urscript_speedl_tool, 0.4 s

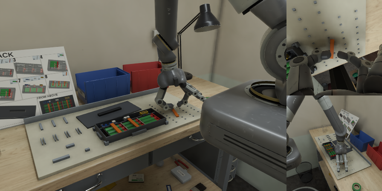R 140 394 813, 20 98 4, 96 -20 21, 15, tips 0 -21 158, 30 125 157, 0 18 160, -30 123 159. Base. Camera 436, 0 39 92, 100 -1 0

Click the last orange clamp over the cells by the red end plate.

speedl(in_tool([-0.001, -0.008, 0.027, 0.00, 0.00, 0.00]), a=5)
rq_move(229)
set_thumb([0.000, 0.000, 0.000])
set_index([0.000, 0.000, 0.000])
set_middle([0.000, 0.000, 0.000])
set_ring([0.000, 0.000, 0.000])
set_base([0.000, 0.000, 0.000])
